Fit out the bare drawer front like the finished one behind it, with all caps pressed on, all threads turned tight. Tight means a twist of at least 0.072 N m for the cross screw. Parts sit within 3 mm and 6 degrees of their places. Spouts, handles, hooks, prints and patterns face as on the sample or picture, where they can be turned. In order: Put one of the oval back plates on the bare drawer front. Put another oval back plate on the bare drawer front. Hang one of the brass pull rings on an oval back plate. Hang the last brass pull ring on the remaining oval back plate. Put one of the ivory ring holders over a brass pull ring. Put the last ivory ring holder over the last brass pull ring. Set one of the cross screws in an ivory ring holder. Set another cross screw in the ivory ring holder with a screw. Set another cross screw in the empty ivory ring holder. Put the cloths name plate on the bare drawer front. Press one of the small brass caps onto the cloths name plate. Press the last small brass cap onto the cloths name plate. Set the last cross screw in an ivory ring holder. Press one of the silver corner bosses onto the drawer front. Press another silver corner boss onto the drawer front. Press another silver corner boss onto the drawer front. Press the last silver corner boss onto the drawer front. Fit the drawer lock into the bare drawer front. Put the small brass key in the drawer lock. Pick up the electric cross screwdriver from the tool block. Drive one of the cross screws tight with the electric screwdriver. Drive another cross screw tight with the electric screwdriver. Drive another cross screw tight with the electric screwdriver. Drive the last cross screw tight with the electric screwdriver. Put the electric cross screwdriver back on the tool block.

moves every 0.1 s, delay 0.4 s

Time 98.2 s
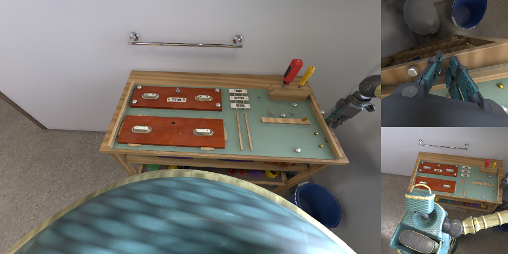C555 R677665373499600501445501416018e677556263

R500503500
R499502500
R499499500
hold
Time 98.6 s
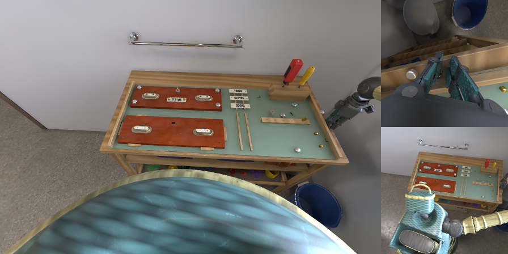C555 R678668373499600501445500416018e677557264

hold
hold
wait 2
R499499500500500500482
hold
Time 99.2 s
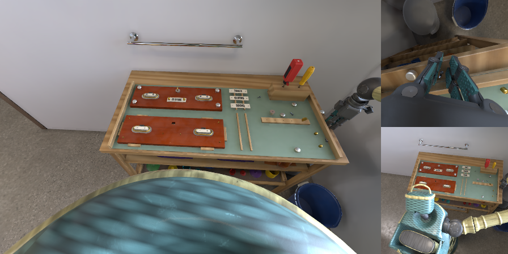C555 R678668373499600501445501416018e677557265

hold
hold
hold
hold
R499492500
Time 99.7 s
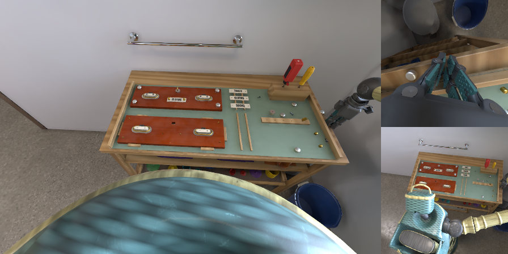C555 R677668373499600501445501416008e677557265

R499482500
R498466500
R495454500501499500500
R486450500501495501500
R474454499501490503500
R459468499503485504500
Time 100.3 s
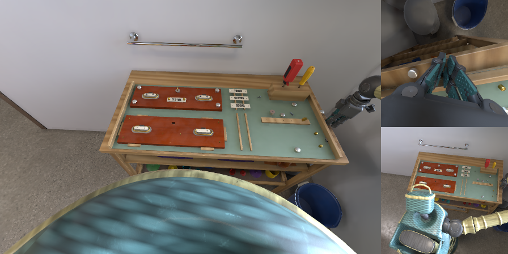C555 R677665373499600501445501416008e677556263

R447483498505481506500
R440494497506478507500
R437499497507476507500
R435501497508476506500
